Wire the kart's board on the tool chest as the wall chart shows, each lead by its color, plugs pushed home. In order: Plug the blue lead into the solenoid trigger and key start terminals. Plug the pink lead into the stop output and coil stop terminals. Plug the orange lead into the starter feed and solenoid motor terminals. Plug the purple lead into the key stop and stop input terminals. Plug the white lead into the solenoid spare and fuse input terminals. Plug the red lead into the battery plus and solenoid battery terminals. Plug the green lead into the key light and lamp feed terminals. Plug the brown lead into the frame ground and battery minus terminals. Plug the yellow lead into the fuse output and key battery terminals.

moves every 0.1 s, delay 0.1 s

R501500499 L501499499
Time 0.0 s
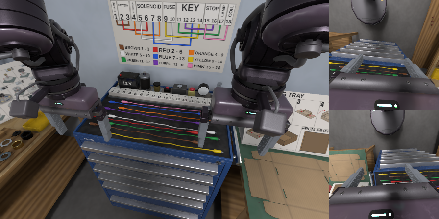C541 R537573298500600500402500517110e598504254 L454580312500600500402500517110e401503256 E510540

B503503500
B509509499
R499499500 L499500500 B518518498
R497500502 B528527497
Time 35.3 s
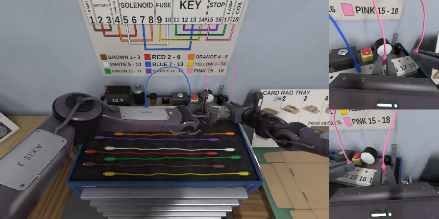C547 R574630380476537589597500526011e625562263 L549630379533538587594500465011e455569302 E500546

R499500501
hold
hold
hold
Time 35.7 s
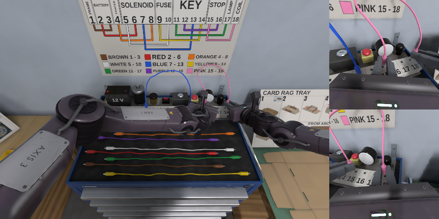C547 R574632381476537589597500526011e624562265 L549631381533538587594500465011e456570302 E500546

hold
L498499500
R498498499 L497499500
hold
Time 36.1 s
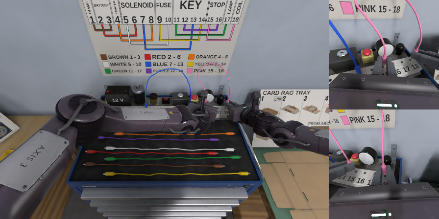C547 R574632381476538589597500526011e624562265 L549631381533538587594500465011e456570302 E500546

hold
hold
hold
hold
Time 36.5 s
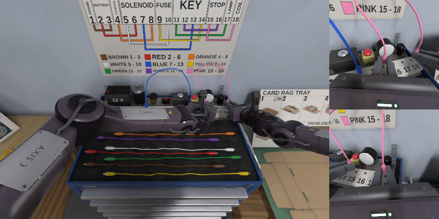C547 R574631381476537589597500526011e624562265 L549631382533538587594500465011e456570302 E500546

hold
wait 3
R499502499 L499501498
R499505500 L498504499
R499505500 L498505499
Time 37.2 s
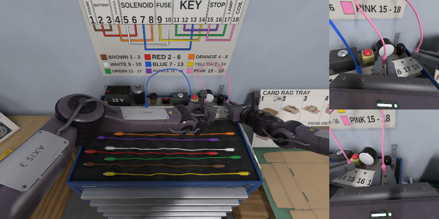C547 R574632382476538589597500526011e623563265 L549632381533538587594500465011e456570302 E500546

R499504499 L499504499
R499505498 L499505499
R499508498 L499508498
R499514499 L498513499
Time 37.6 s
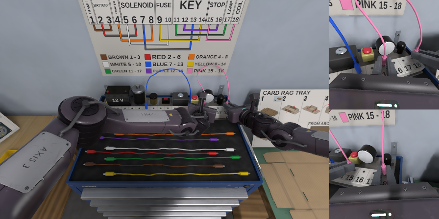C547 R574634382476537590597500526011e623563266 L549634382533537587593500464011e457571302 E500546

R499517499 L498517499
R499517499 L498516500
hold
hold
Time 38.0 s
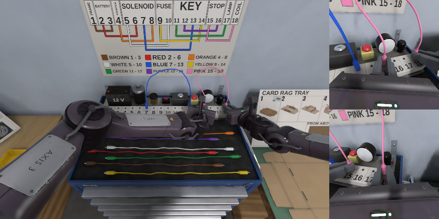C547 R575637384476535591597500526011e622566270 L549637383533535588594500465011e459574303 E500546

hold
R499504499 L498504499
R499498499 L498498499
R499497499 L498496499
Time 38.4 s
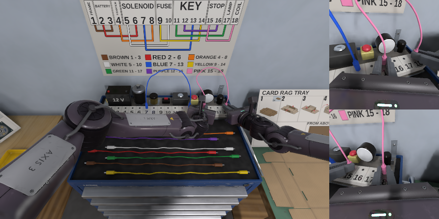C547 R575636383476536590597500526011e622565268 L549636383533537587594500465011e458573302 E500546

hold
hold
hold
hold
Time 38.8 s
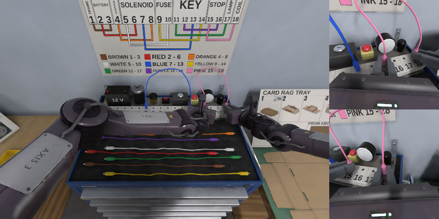C547 R574636381475538589596500526011e622564266 L549636381533538586593500464011e457572301 E500546

R499498499 L498498499
R499499499500500500510 L498499499501500499510
R499500499500500500507 L498500499501500500507
hold
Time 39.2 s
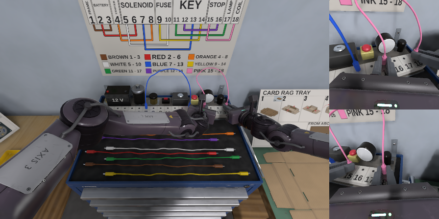C547 R574636382475538589596501526011e622564266 L549636381533538586593500464011e457572301 E500546

hold
hold
hold
hold
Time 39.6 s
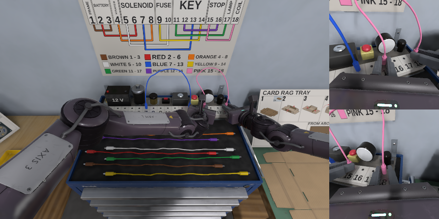C547 R574636382475538589596501526018e622565267 L549636382533538587593500464011e457572301 E500546

hold
R499498497 L499498497
R501494489 L496494489
R503490481500500499500 L491490481499500500500
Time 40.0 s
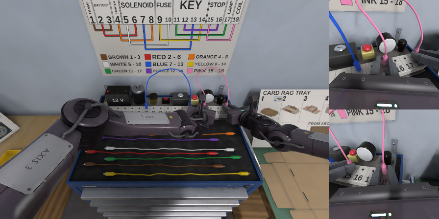C547 R574636381475538589596501526018e624564265 L548636381533538587593501464018e456571301 E500546

R503489479497497495500 L488489479497503504500
R502490480494493491500 L487490480494506509500
R501491482492491489500 L484492482492508511500
R501493483490490488500 L480493484491509513500
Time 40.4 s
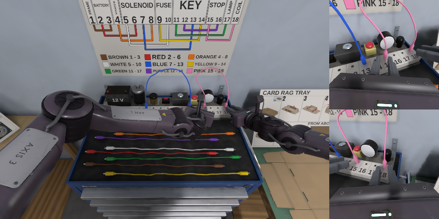C547 R576632374474543586595495531018e627561259 L544632374534544583592505460018e448568303 E500546

R500493484490490487500e503486496 L476494485491509514500
R499494485490490487500 L472494485491509514500
R498495485490490487500 L467496485490509513500
R497496485490490487500 L463497486490509513500
